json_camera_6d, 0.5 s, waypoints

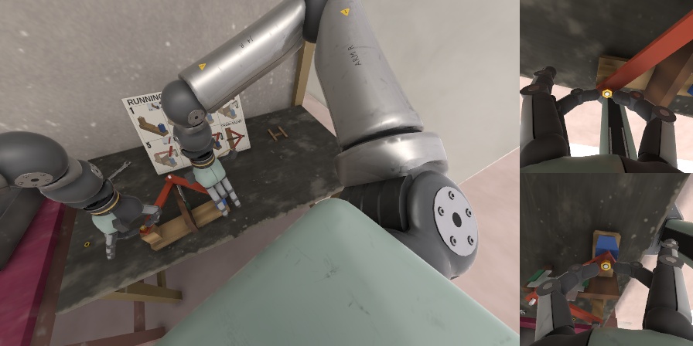R -142 58 552, 0 61 79, 69 57 -44, 18, tips 0 -19 129, 23 85 143, 0 17 131, -23 82 143. L -328 157 488, 0 61 79, 80 -47 37, 17, tips 0 18 129, 23 -78 145, 0 -16 131, -23 -87 141. Base. Camera 586, 0 -62 -79
{"right": {"position": [-0.142, 0.058, 0.552], "rotation": [0.720, -0.548, 0.426, 0.694, 0.569, -0.441], "gripper": 0.018, "thumb": [0.000, -0.019, 0.129], "index": [0.023, 0.085, 0.143], "middle": [0.000, 0.017, 0.131], "ring": [-0.023, 0.082, 0.143]}, "left": {"position": [-0.328, 0.157, 0.488], "rotation": [-0.602, -0.632, 0.488, 0.799, -0.474, 0.371], "gripper": 0.017, "thumb": [0.000, 0.018, 0.129], "index": [0.023, -0.078, 0.145], "middle": [0.000, -0.016, 0.131], "ring": [-0.023, -0.087, 0.141]}, "base": [0.000, 0.000, 0.000]}

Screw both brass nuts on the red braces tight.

{"right": {"position": [-0.141, 0.057, 0.553], "rotation": [-0.373, -0.735, 0.567, 0.928, -0.295, 0.229], "gripper": 0.018, "thumb": [0.000, -0.019, 0.129], "index": [0.023, 0.099, 0.132], "middle": [0.000, 0.017, 0.131], "ring": [-0.023, 0.098, 0.133]}, "left": {"position": [-0.327, 0.157, 0.488], "rotation": [-0.976, 0.167, -0.136, -0.216, -0.770, 0.601], "gripper": 0.018, "thumb": [0.000, 0.019, 0.129], "index": [0.023, -0.101, 0.131], "middle": [0.000, -0.017, 0.131], "ring": [-0.023, -0.102, 0.130]}, "base": [0.000, 0.000, 0.000]}
